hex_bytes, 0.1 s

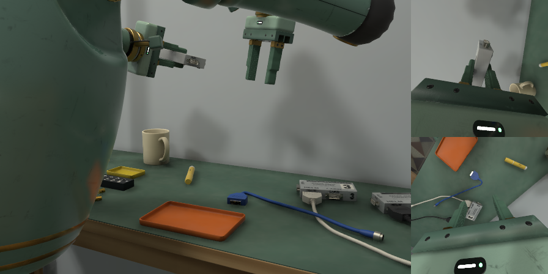R 115 42 877, -14 99 1, -48 -8 87, 58. L -62 3 985, 71 18 68, -24 97 0, 23. Camera 311, 0 19 98, 100 0 0

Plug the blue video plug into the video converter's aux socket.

83A7D692784B7E26B2780800800800800800800FFF
